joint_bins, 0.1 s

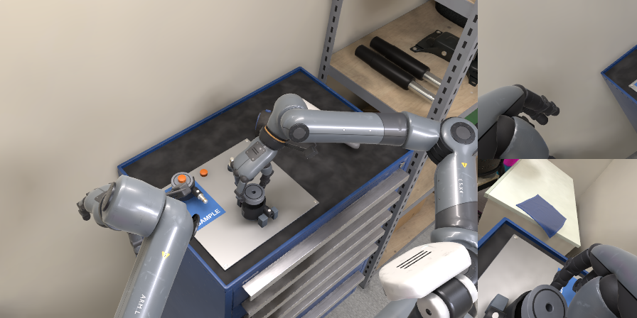R joints 89 73 -71 106 125 -61 -34, 551 -104 82, 1 1 -100, 14 99 1, 31, tips 17 12 124, 26 74 125, 6 45 63, -14 43 56. L joints 85 86 -39 116 92 -96 51, 522 243 286, 0 0 -100, -100 0 0, 96, tips 17 13 122, 29 -106 123, 6 -107 125, -18 -107 121. Torso joints 599. Base. Camera -6 448 1100, 48 -44 -76, -64 -76 4

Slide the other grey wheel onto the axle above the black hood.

130 128 125 128 129 130 127 41 128 128 128 128 128 128 128 128 128 128 128 128 128 128 128 128 128 128 128 255 128 128 128 128 128 128 128 128 128 128 128 128 127 128 128 128
